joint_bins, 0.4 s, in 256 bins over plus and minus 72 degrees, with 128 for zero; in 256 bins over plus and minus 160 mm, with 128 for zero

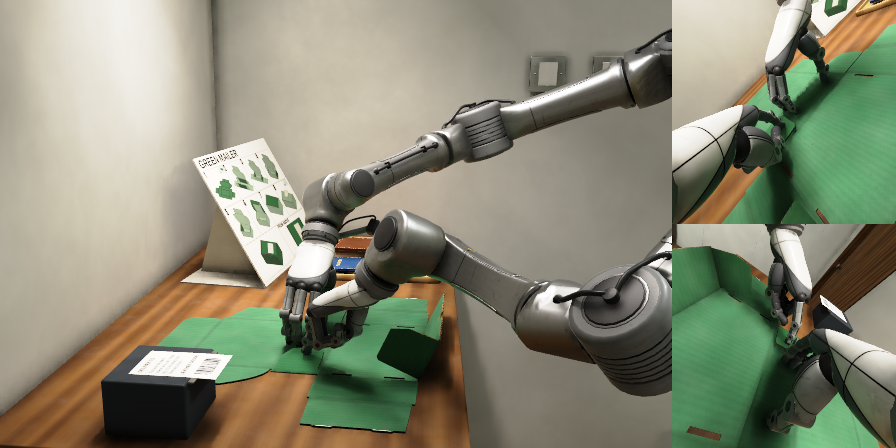R joints 64 30 -71 68 96 -47 -40, 721 -40 18, 1 0 -100, 20 98 1, 79, tips 11 3 134, 25 99 135, 6 99 135, -11 100 131. L joints 38 32 -54 98 24 -63 44, 663 91 18, 2 -1 -100, -93 38 -2, 0, tips 27 -85 102, 31 -119 131, 5 -44 70, -11 -41 63. Torso joints 779. Base. Camera 538 1118 463, 12 -97 -22, -99 -13 -1

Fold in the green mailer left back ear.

128 128 128 129 128 128 128 196 128 128 128 128 128 128 128 128 128 128 128 128 130 130 134 142 125 107 141 0 128 128 128 128 128 128 128 128 128 128 128 128 128 128 128 128
